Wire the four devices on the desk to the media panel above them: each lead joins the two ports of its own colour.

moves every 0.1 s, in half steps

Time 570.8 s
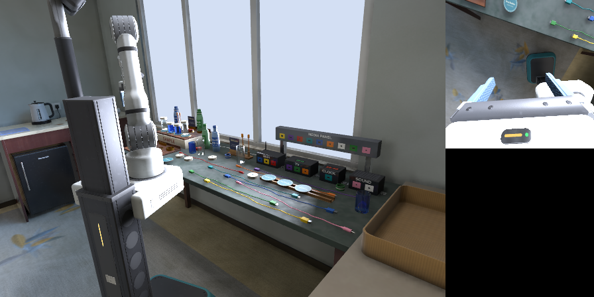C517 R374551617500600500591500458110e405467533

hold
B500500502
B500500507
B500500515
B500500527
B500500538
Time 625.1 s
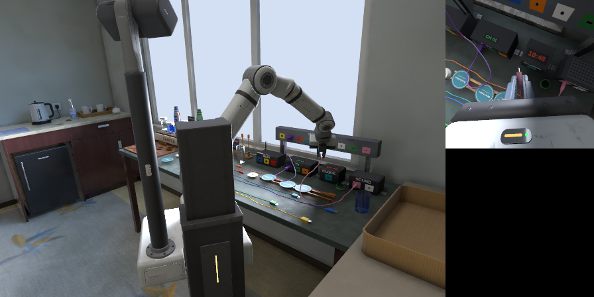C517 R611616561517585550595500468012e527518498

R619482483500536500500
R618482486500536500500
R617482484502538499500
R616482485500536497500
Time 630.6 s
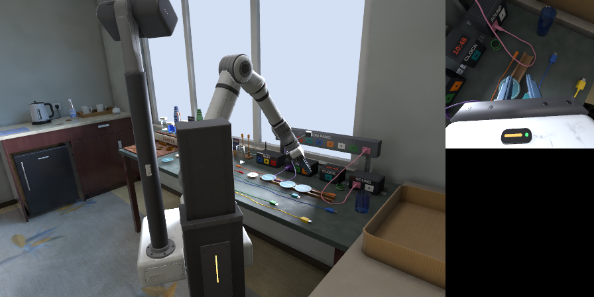C517 R585625536552585486474500403030e506507503

R397534466500542500500
R397536466500540503500
R399536465501540502500
R403534467501540502500
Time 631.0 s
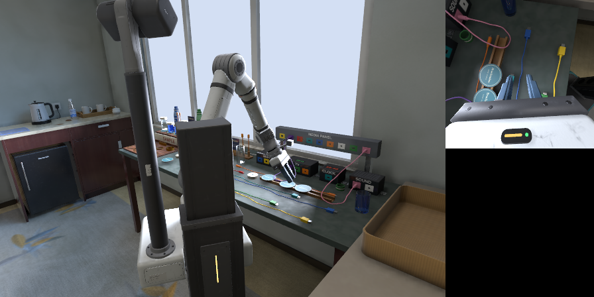C517 R564632529546585472448500414030e501506506

R411532471500536500500
R422532475500532503500
R438532480500526503500
R456530483500518503500
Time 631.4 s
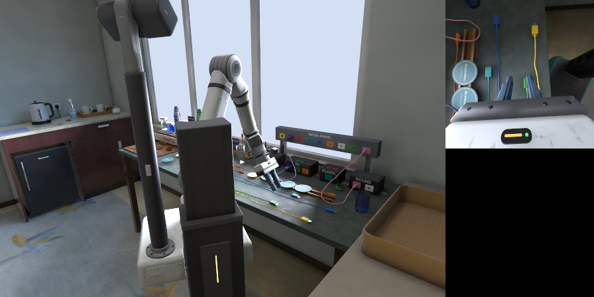C517 R548638524538585463430500428030e498507510

R475520491500510500500
hold
hold
hold
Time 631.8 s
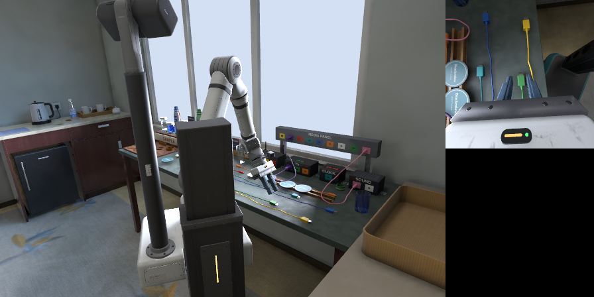C517 R545641523536585461427500431030e499508512

hold
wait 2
R500520500
R499540498500498500500
R499552498
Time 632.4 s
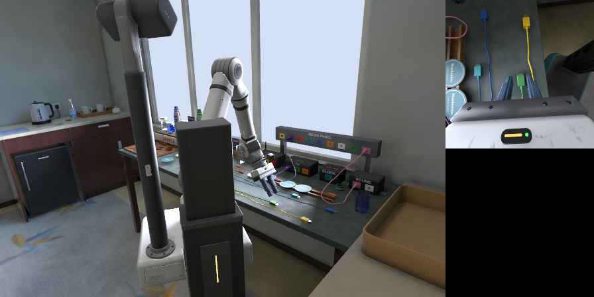C517 R545645523537585461427500431030e501510515

R499548498
R500538500
R500528500
R500514500
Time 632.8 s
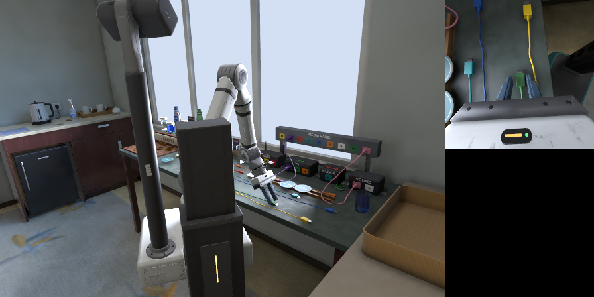C517 R545653523537585461428500431030e505515521

hold
hold
R500500500500500500480
hold
hold
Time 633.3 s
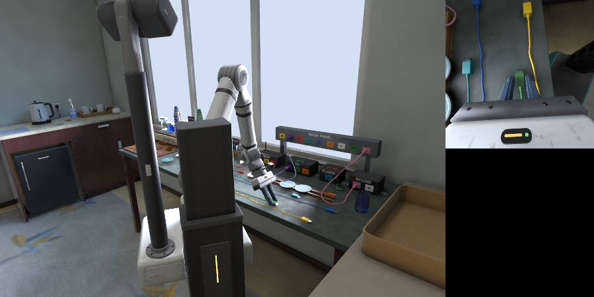C517 R544653523537585461428500431020e505516521

hold
hold
hold
R503470498500496500500
R506438495500490500500
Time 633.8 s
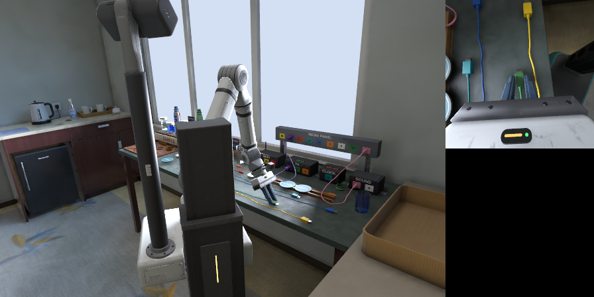C517 R545652523537585462428500430019e504515520

R511408489500484500500
R516394482500478500500
R521386481500474500500
R521384478500472500500
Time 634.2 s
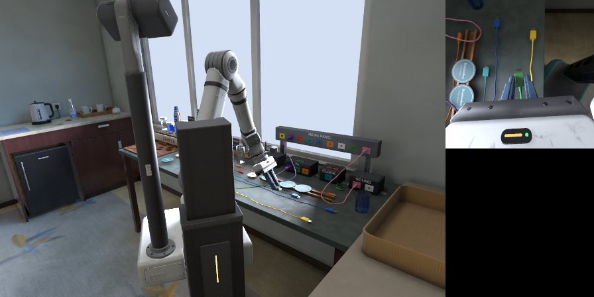C517 R548632520542585468439500420019e493502501

R522384480499472498500
R522382480499472498500
R522382480497472500500
R524386479498472501500
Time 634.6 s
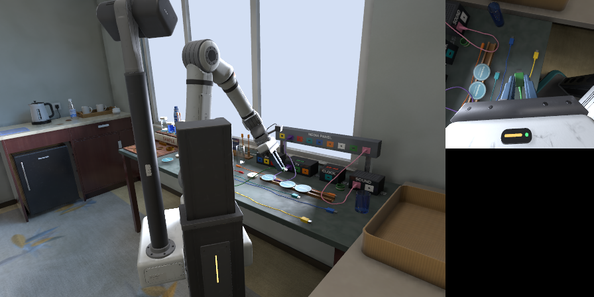C517 R552608516548585477456500410019e477495479

R535396470500470500500
R549412459499470498500
R574446452499470498500
R596478457499470498500
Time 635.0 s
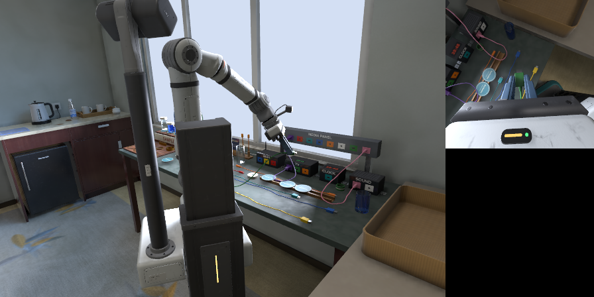C517 R561590508551585487476501403019e466495468

R611498479497470500500
R613500508499472498500
R609502541499472498500
R602502568500470500500
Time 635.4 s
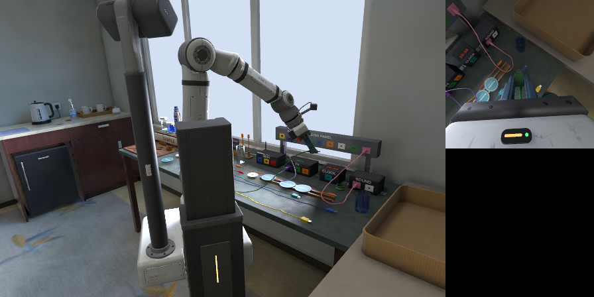C517 R584590508553585497495500400019e478495475

R594502584500470500500
R589502590500470500500
R586504590500470500500
R586504590500470500500
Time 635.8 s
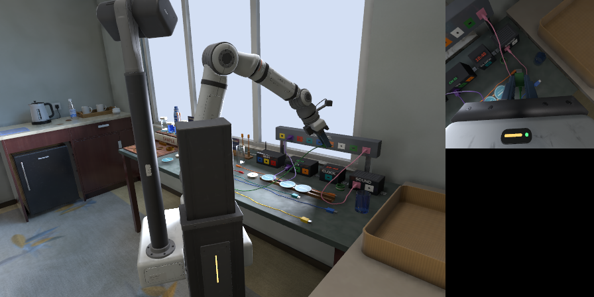C517 R602590525552585508515500401019e496499484

R586504590502470499500
R585502591502470499500
R585502591502470499500
R585504591500470500500
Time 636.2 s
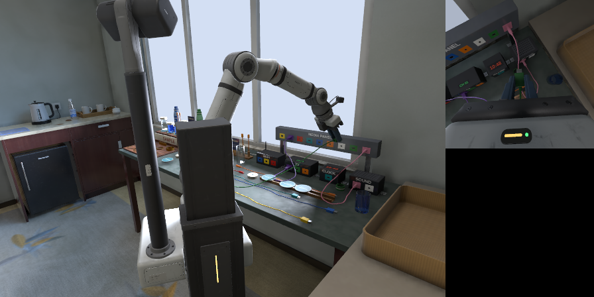C517 R620590542549585519535500406019e513507493

R585504591500470500500
R583510590500470500500
R572534578502470499500
R559562565502470499500
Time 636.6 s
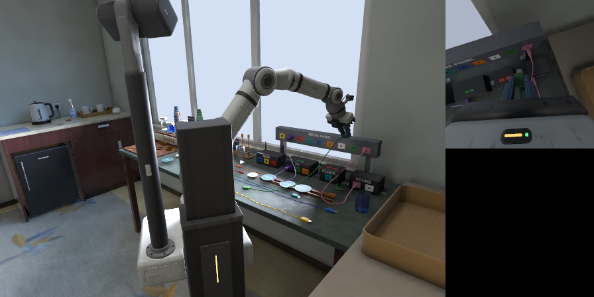C517 R637592558544585528554500416019e530521502

R542582546502474499500
R526586530500478500500
R514578517500482500500
R506560511500486500500
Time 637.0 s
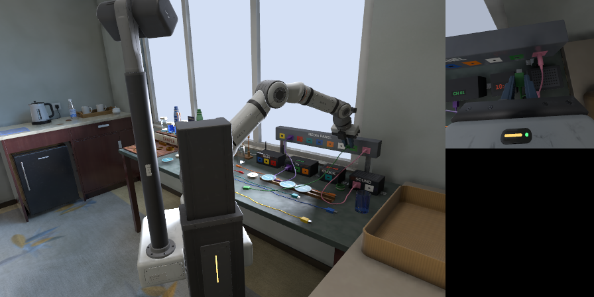C517 R643608565539585535567500425019e540532506

R502534506
R500514503
hold
hold
hold
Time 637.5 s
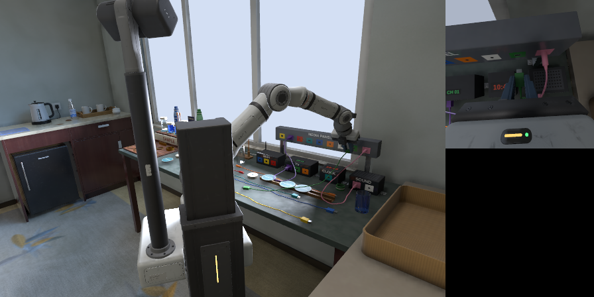C517 R644613566538585537569500427019e541534506

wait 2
R508498507
R517498515
R522500521
R520502520
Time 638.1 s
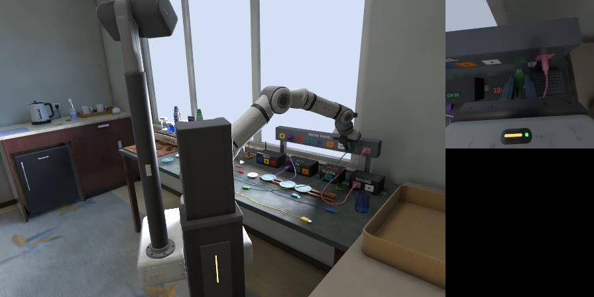C517 R646612568538585537569500427019e543538508

R516500518
R514500514
R514498514
R516498513
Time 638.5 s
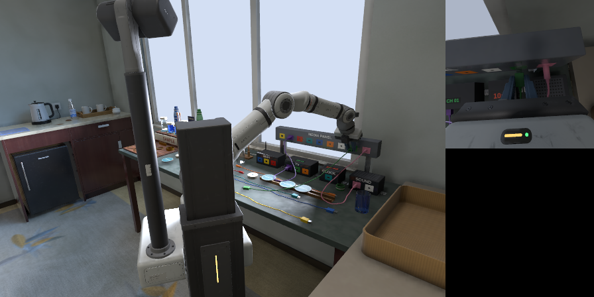C517 R650612572538585537569500427019e546542510

R514500512
R516502513502500496500
R518502516
R520502520503500495500
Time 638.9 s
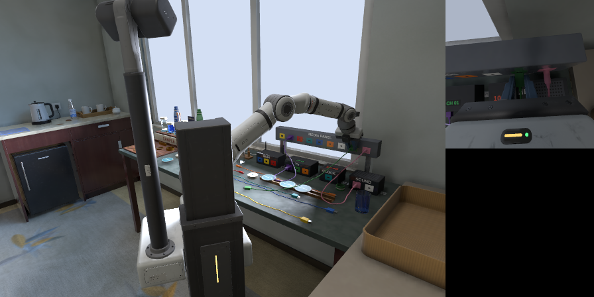C517 R651612573538585536569500428019e547546511

hold
hold
hold
R507502505
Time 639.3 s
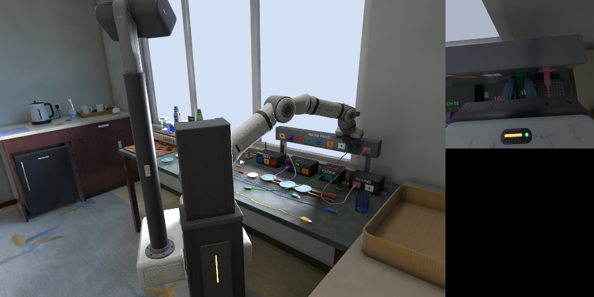C517 R651612573538585536569500428019e548546511

R499500498505500496510
R498500497
hold
hold
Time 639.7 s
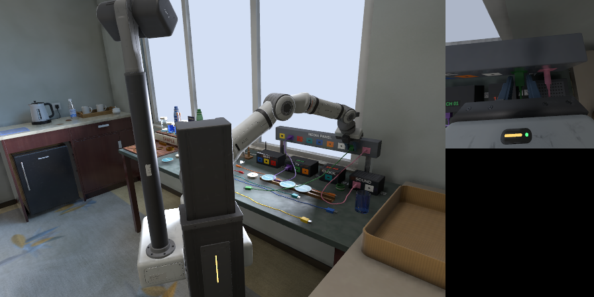C517 R651612573539584538569500428029e547544510

R499496498
R489476493500498500500
R477454490498494501500
R456450489498482501500
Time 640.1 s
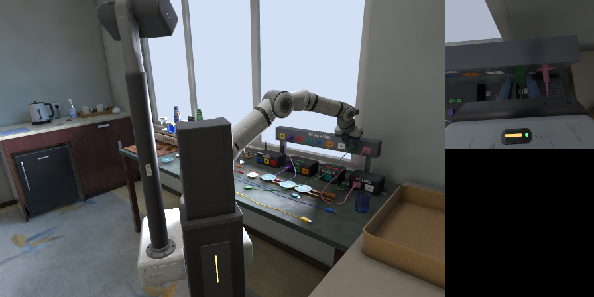C517 R649608572538584539571500429029e545540509

R438468493497468502500
R424488494497460502500
R418502493497458502500
R415514493497460502500
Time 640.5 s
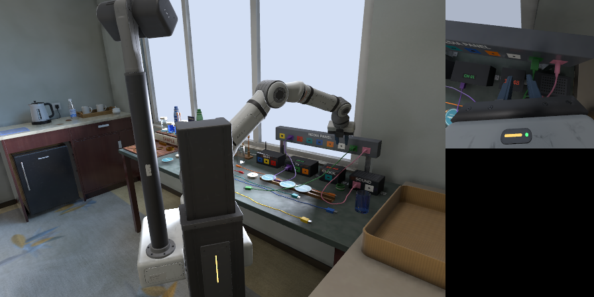C517 R635604571527585545586500449029e538530505

R417522494497460502500
R415526496497460502500
R415526496496458501500
R417524494496458501500
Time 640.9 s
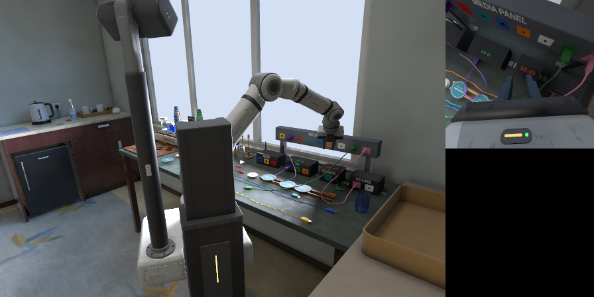C517 R618609570513586549597500475029e533524503

R417524494496460501500
R417526494496460501500
R417524494496460501500
R418526493496460501500
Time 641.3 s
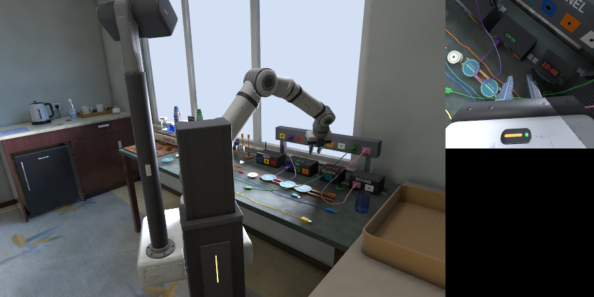C517 R601614569499588548600500503029e528520502

R418526493496460501500
R417526494496458501500
R417524494497458500500
R417524494497460500500
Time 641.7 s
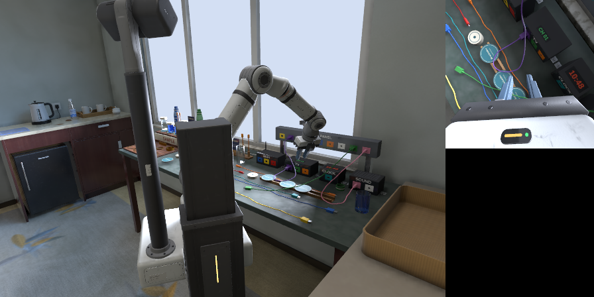C517 R584619568486589544595500531029e524517503

R417524494497460500500
R417526494496460498500
R418526493496460498500
R417524492496460498500
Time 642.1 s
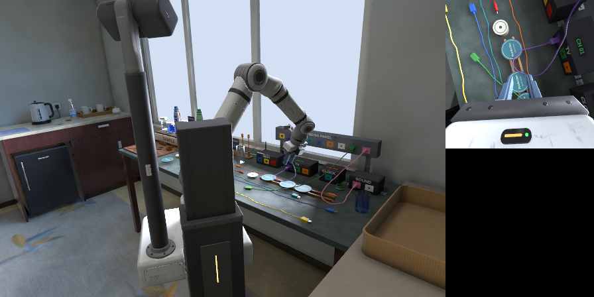C517 R567624567476590536583499556029e520515505

R415526493497460500500
R417526494497460500500
R417524494496460498500
R418524493498460497500
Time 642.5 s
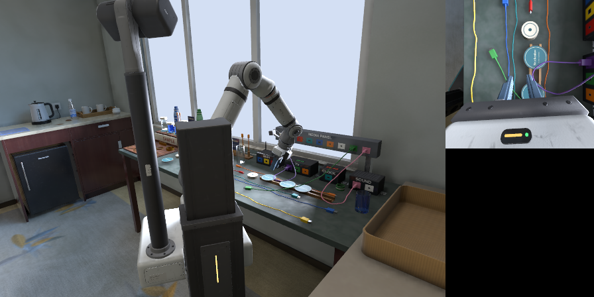C517 R550630566468591526564500577029e515513508

R418524493498460497500
R418526493499460498500
R419526495499460498500
R427526494499464498500
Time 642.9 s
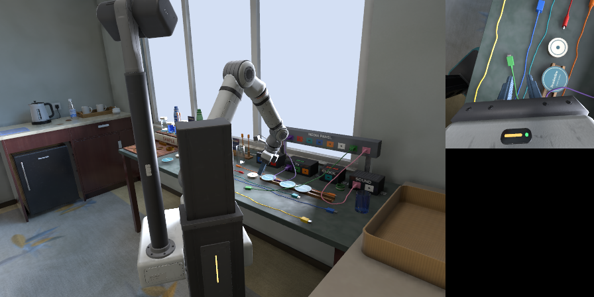C517 R533635564464592515539500592029e510512511

R438524495498468497500
R451526496499474498500
R465526497499480498500
R480518498500490500500
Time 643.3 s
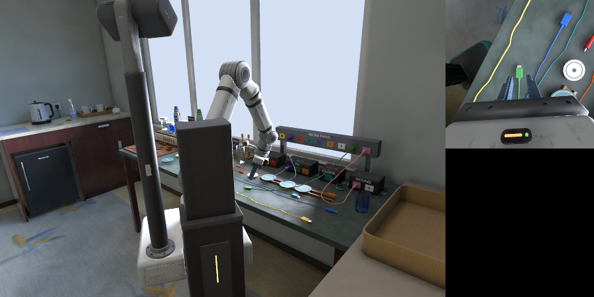C517 R523640564463593507521501598029e507513515

hold
hold
hold
hold
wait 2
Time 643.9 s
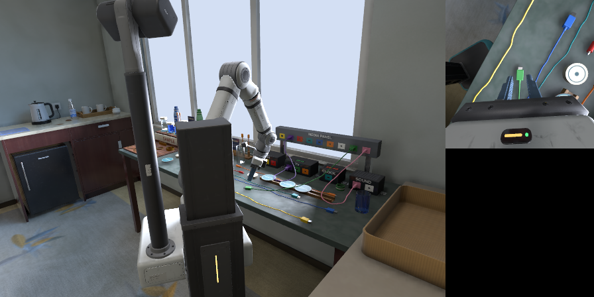C517 R522641564463593507520501598029e507513516

R496516501500510500500
R493534501500518500500
R492548499500520500500
R493550501500516500500
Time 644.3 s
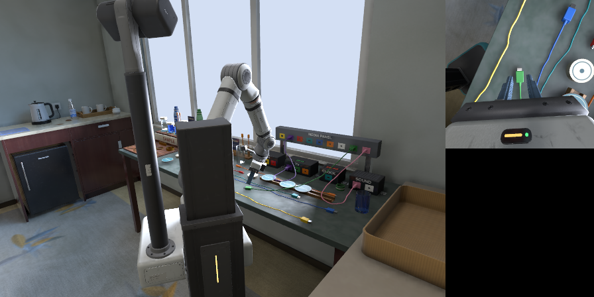C517 R521647564464593510529501596029e509515518

R494544499500510500500
R497532500
R499516498
hold
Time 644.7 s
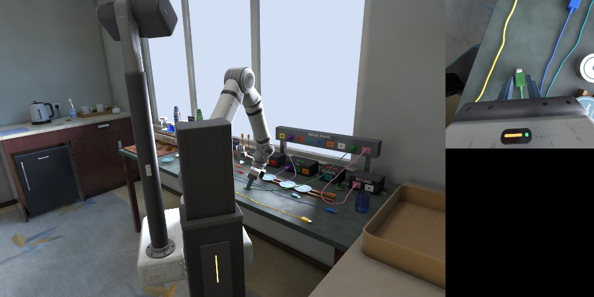C517 R520654564464593512533501594029e511519521

hold
R500500500500500500481
hold
hold
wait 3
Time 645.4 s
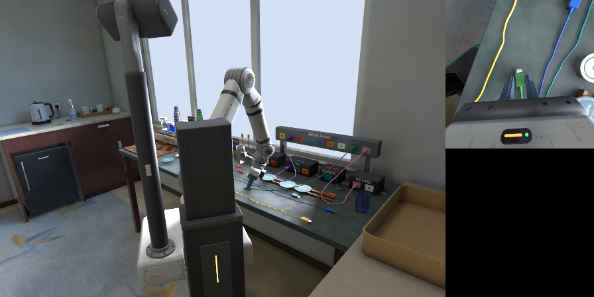C517 R520654564464593512533501594020e511519521

hold
hold
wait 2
R504472502502504499500
R508444504502512499500
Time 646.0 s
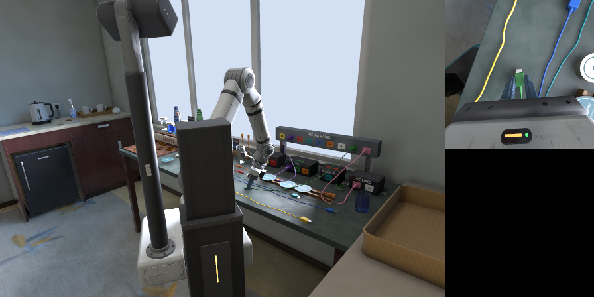C517 R520652564464593513534500594019e511518520

R515416506500524500500
R517406509498532501500
R523400513500538500500
R521398511500540500500
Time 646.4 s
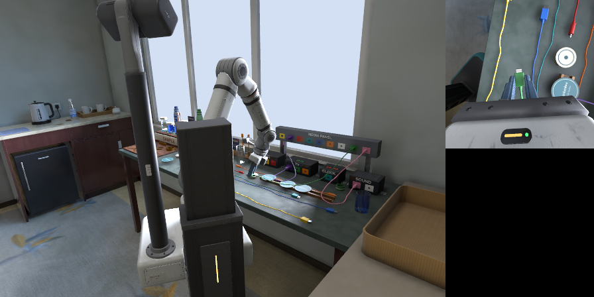C517 R524634566468593519552500585019e503509509

R524398511500540500500
R524398511500540500500
R523398513500540500500
R523398513500540500500
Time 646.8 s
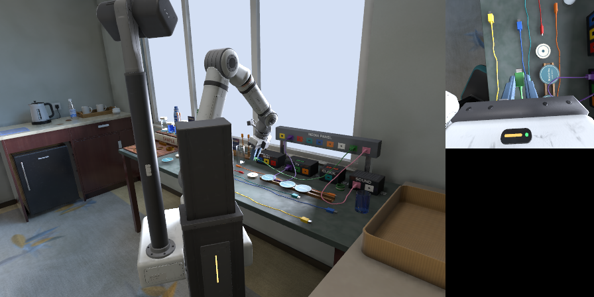C517 R528614568475593528574500567019e494501498

R524398514500540500500
R527402515500540500500
R538418519501540502500
R554440526501540502500
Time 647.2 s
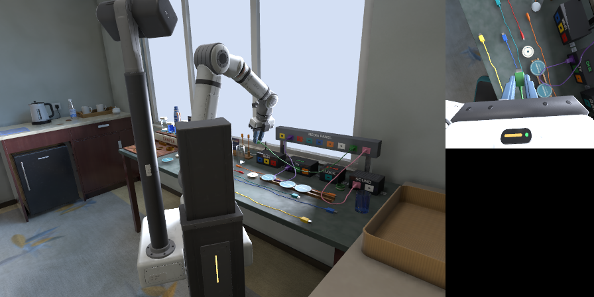C517 R534594571484593534590500543019e487498490

R574470536500540500500
R587490543500540500500
R594500545500540500500
R593504544500540500500
